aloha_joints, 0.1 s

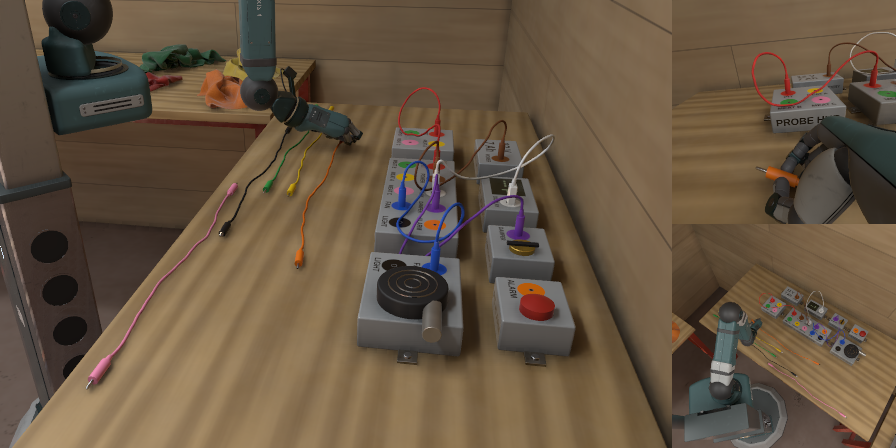R joints 23 50 131 -58 60, 540 -162 14, 66 29 -69, 40 -92 0, 0, tips 18 37 105, 18 59 107, 7 45 63. Torso joints 681. Base. Camera -281 -1176 481, 55 70 -46, 79 -62 0
[0.398, 0.875, 2.293, -1.011, 1.042, 0.00, 0.018, 0.037, 0.105, 0.018, 0.059, 0.107, 0.007, 0.045, 0.063, 0.681, 0.000, 0.000, 0.000]

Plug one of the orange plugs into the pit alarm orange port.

[0.397, 0.833, 2.311, -0.987, 1.043, 0.00, 0.018, 0.038, 0.104, 0.018, 0.057, 0.106, 0.007, 0.045, 0.062, 0.681, 0.000, 0.000, 0.000]
